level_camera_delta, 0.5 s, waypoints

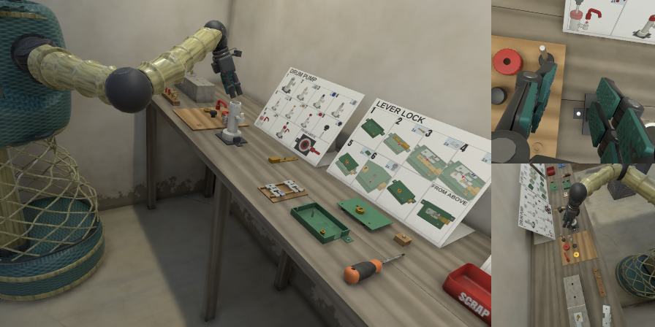R -6 330 1284, 40 90 15, 35 -1 -94, 47. Camera 1348, 6 45 89, 99 -13 0

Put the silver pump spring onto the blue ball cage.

R489584549501495499500
